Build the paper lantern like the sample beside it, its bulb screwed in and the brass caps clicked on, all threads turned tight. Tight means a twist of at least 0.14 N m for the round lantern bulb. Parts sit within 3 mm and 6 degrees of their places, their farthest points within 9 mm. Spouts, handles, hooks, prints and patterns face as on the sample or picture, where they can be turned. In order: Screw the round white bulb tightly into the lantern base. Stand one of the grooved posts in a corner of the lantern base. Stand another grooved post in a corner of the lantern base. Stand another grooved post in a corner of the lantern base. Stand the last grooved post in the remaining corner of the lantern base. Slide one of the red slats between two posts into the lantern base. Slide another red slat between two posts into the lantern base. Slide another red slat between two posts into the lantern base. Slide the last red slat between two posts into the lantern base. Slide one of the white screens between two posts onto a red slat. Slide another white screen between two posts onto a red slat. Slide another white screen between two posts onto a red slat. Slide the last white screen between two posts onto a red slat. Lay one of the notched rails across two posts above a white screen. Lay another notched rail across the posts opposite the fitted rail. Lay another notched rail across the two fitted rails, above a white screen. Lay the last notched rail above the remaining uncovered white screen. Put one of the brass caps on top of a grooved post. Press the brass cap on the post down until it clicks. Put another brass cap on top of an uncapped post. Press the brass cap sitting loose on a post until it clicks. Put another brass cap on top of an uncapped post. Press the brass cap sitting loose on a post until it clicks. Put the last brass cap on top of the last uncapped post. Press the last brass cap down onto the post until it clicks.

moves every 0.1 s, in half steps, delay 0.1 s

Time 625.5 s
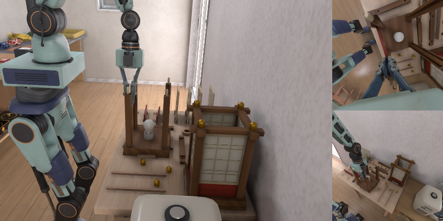C524 R470598481499599488600500494005e439450499

R500588500e589560506
R500584500e581564508
R500574500e570560508
R500562500
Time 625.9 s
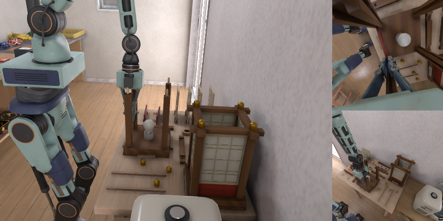C524 R470615481499599488600500494005e453460500

R500544500
R500528500
R500514500
hold
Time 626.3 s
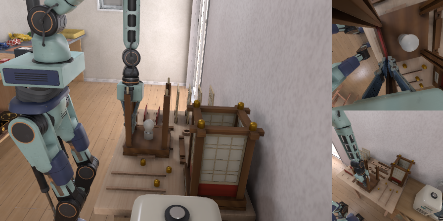C524 R470626481499599488600500494005e463470501

hold
R500502500500500500510
R500502500500500500508
hold
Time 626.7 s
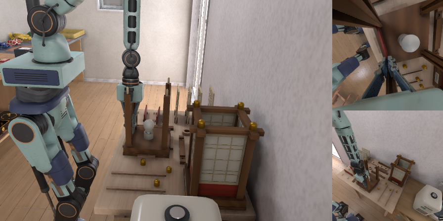C524 R470626481500599488600500494008e463471502

hold
hold
hold
hold
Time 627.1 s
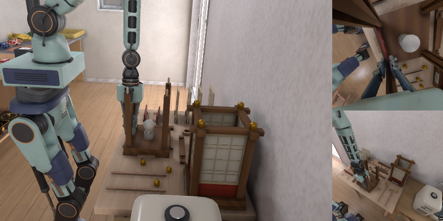C524 R470627481500599488600500494014e463471502

R500476500
R500448500
R500418500
R500396500e401416486
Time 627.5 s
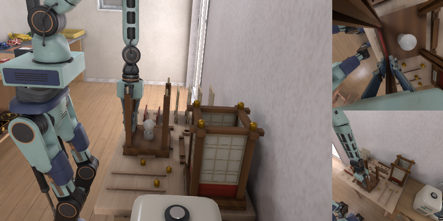C524 R470619481500599488600500494014e454461500

R500386500e386418488
R498384501501500502500e380428494
R500388500
R504394502
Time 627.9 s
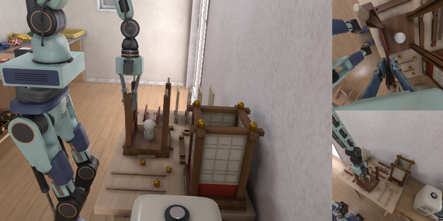C524 R470594481500599488600499494014e428445499

R514430515
R530470531501500502507
R552510553
R563536567
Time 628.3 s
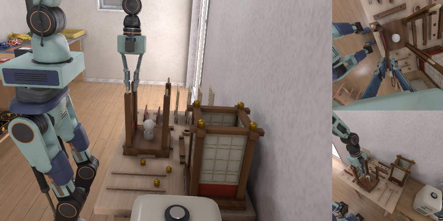C524 R474581486500599488600500494016e423443501

R560544567500498500500
R550542561499498498500
R545548569
R541556582
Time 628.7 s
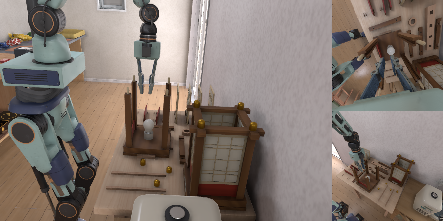C524 R487591500499599487600500495021e439451507

R526562591500498500500
R507562595
R490556589501498497500
R478550585
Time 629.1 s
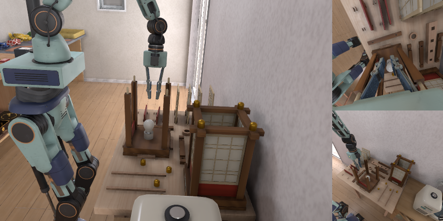C524 R491604520499599487600501496021e449460520

R469548578
R466552576
R463562575500498500500
R467568570
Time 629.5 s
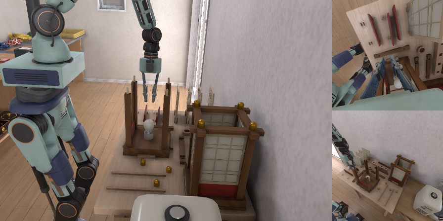C524 R484616538500599487600500497021e452468535

R477564548
R487552521
R497530506
hold
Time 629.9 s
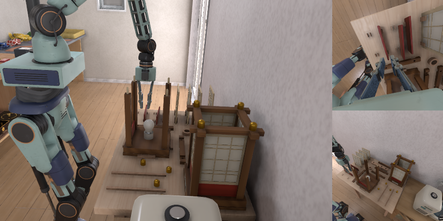C524 R480629547500599486600500497021e454477544

hold
hold
R498514501502500499500
R498526501
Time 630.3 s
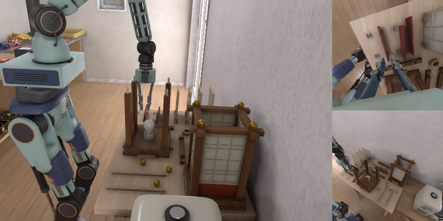C524 R480629547500599487600500497021e455478544

R500528500
R500524500
hold
R500504500
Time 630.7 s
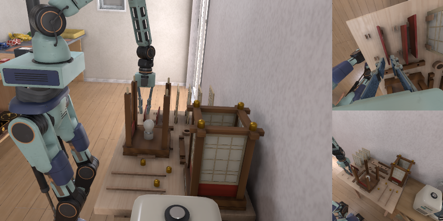C524 R480635547500599487600500497021e457482546

hold
R500500500500500500479
hold
hold
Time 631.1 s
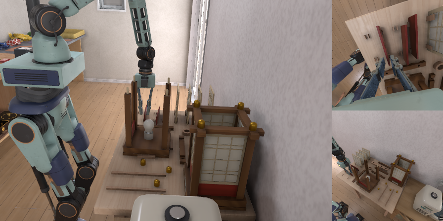C524 R480635547500599487600499497013e457482546

hold
hold
hold
hold
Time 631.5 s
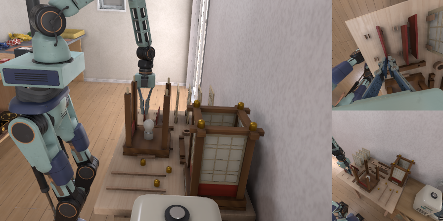C524 R480635547500599487600499497005e457482546

hold
R502476499
R504448495500506500500e479458480
R513422479500526500500e475440461
R521404460501546502500e474430444
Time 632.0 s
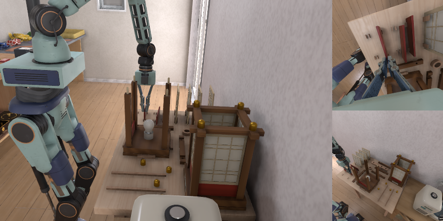C524 R481627546500599488600499493005e453473541

R528396449501560502500e470432434
R531396442499566503500
R530396441498568501500
R526392441498570501500
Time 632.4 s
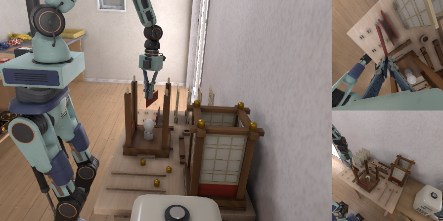C524 R487605534494599490586500449005e445459527

R508392442498570501500
R492392442498570501500
R477394441498570501500
R470396441499570503500
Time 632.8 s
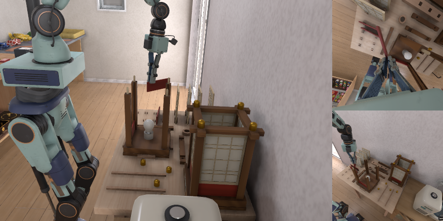C524 R487581522490599494549500413005e431448517

R467402443499568503500
R470414448499564503500
R476464463499546503500
R487516478498528501500
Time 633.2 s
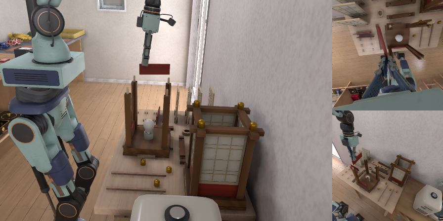C524 R480561510488599501503501400005e417442509

R496542489
R498542497
R499526498
R500508500500500500500
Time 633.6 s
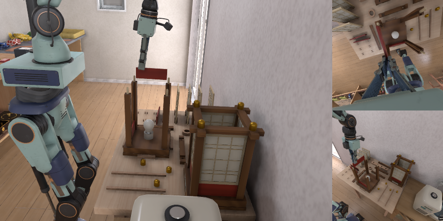C524 R479569508487599501494500400005e421443510

hold
hold
R503506501
R504512502
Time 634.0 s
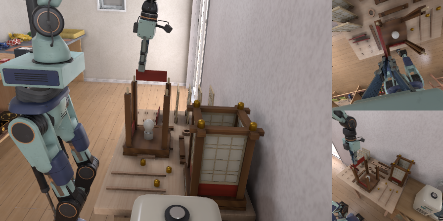C524 R479570508487599501494500400005e422443511

R503514501500502500500
R500514500
hold
R500504500
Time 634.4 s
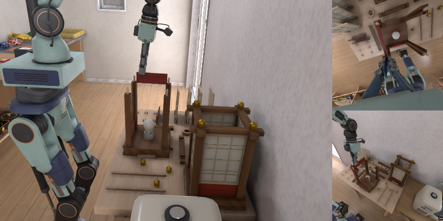C524 R480573508487599501493500400005e424444511

hold
hold
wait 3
R499518498502500499500
R499542498
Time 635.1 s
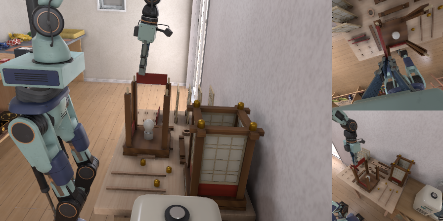C524 R479574508488599501494501400005e425444512

R497566499502498499500
R499580498
R500586500
R500588500e566540517
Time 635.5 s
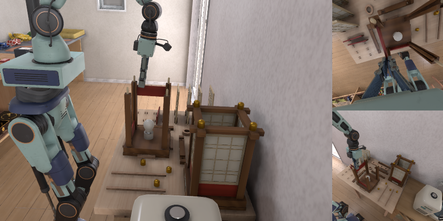C524 R479591508488599502494501400005e437450514

R500590500e568544513
R499586498e568548504
R499588498
R500586500
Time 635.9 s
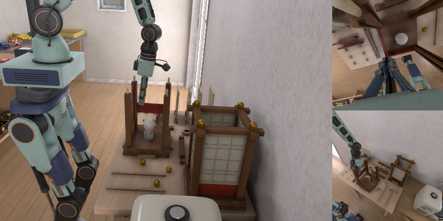C524 R479611508488599502494501400005e453462516

R500574500
R500560500
R500542500
R500528500
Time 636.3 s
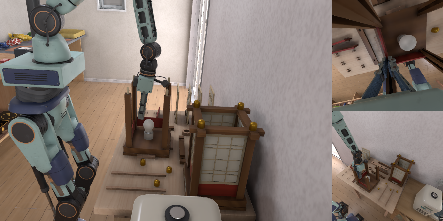C524 R479625508488599502495501400005e463472514

R500512500
hold
hold
R500502500500500500510
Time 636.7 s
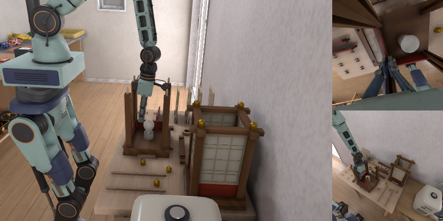C524 R479626508488599502494501400005e464473514

R500502500500500500508
hold
hold
hold
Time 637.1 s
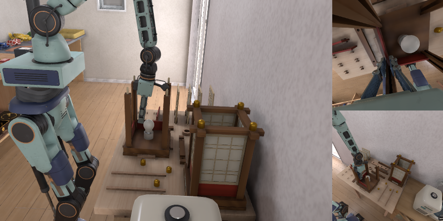C524 R479627508488599502494501400014e464473514

hold
R500474500
R500446500
R500416500
R500396500
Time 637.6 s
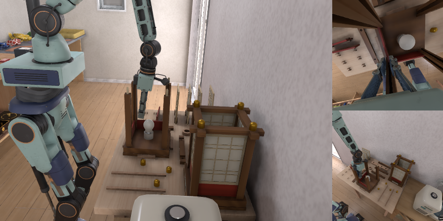C524 R479615508488599502495501400014e456464515

R500384500
R500382500
R500386500
R501396502501496502500
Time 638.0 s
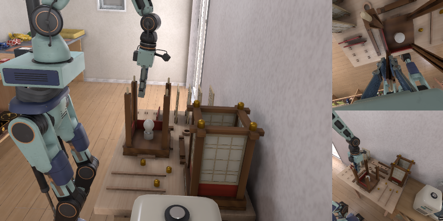C524 R479590508489599502494501400014e436450514

R507438512501482502500
R514486524498466501507
R522530541498450501500
R525556550498438501500
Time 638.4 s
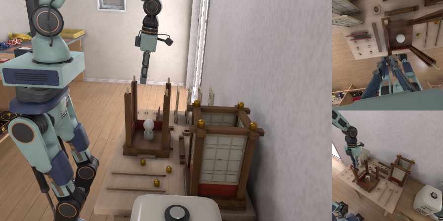C524 R482585513488599499518501402021e433448515

R525570555498432501500
R525572555500430500500e555546542
R525572555502430499500
R525572555501432497500
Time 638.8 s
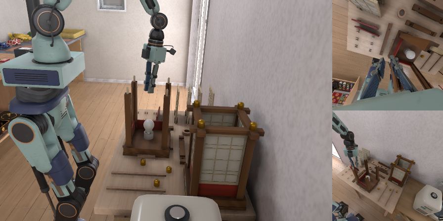C524 R488600525490599492565501424021e446458524

R526574552499434498500
R526574552500434500500
R526578552502432499500
R525578550501436497500
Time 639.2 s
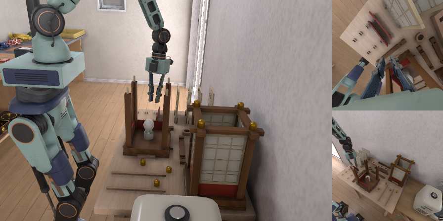C524 R493617537495599488594501467021e456471533

R516568539501454497500
R509554523501474497500
R504530507502488499500
hold
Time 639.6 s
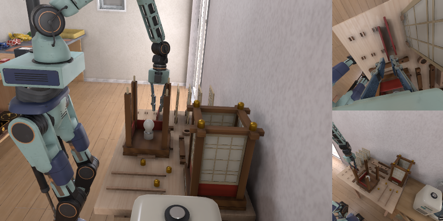C524 R496629543499599487600500491021e461481538

hold
hold
hold
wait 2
R502500499
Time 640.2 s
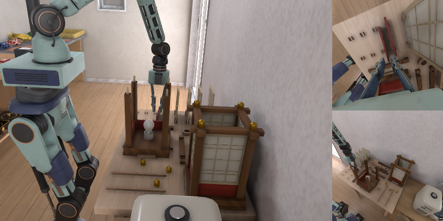C524 R496629543499599487600500491021e461481537

hold
hold
hold
R498514501
R498528501
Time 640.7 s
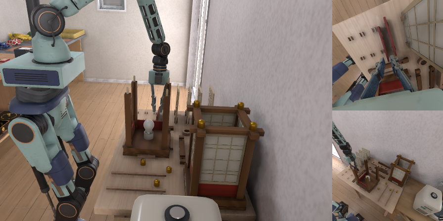C524 R496629542499599487600500491021e462482538

R500530500
R500524500
R499514498
hold
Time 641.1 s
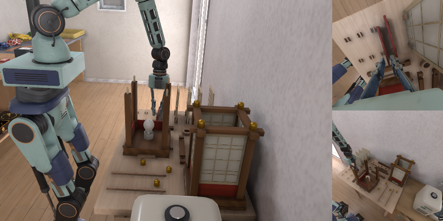C524 R496635542499599487600500491021e464486539

hold
R500500500500500500479
hold
hold
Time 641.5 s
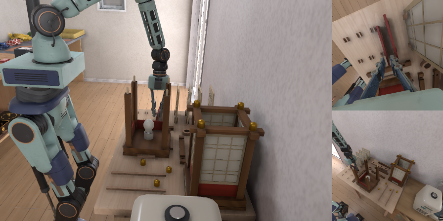C524 R496635542499599487600500491010e464486539

hold
hold
hold
hold
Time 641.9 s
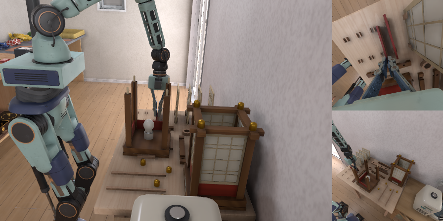C524 R496635542499599487600500491005e464486539

hold
R500476500
R499448498
R497416490
R496396477500500500500
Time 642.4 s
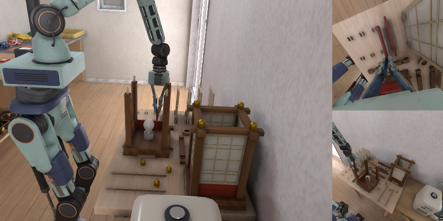C524 R496625542499599488600499491005e459477536

R493388460
R489394446e444420447
R488408435498498501500
R487422431
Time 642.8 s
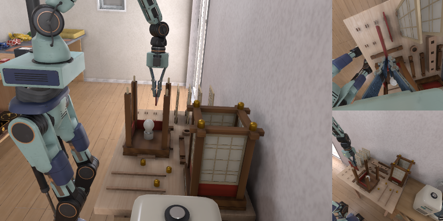C524 R494602531500599488600499491005e447459524

R490426424
R494424418499498503500
R499420415
R508418414
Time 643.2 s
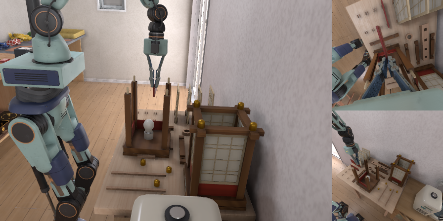C524 R492585513500599488600500493005e436449511

R519416414
R526418418498498501500
R530426424
R532438432
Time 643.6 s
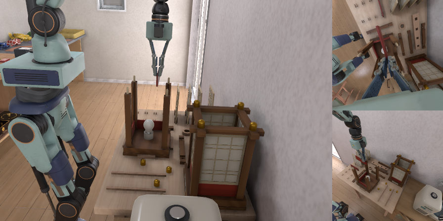C524 R497567495499599488600500494005e427445504

R538450431
R541462427498498501500
R530502445500498500500
R517542469
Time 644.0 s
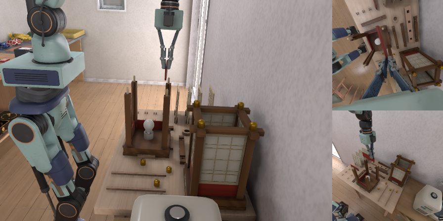C524 R504560481498599488600501494005e430446500

R507554489
R501546497
R498526501
hold
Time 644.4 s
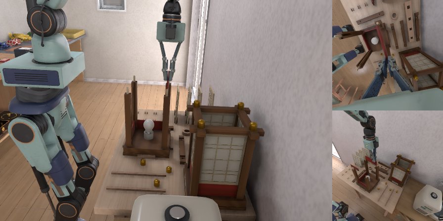C524 R505569479499599487600500495005e435448499

hold
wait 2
R500506500
R500514500
R500518500
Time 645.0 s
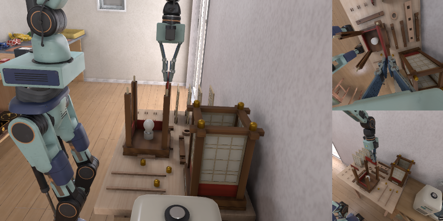C524 R505570479499599487600500495005e436449499

R500516500
R500508500
hold
hold
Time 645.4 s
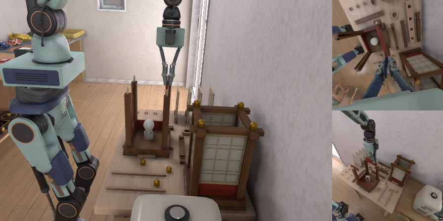C524 R505573479499599487600500495005e437449499

R500526500501500502500
R501554497502500503500
R502580499e550532503
R500594500
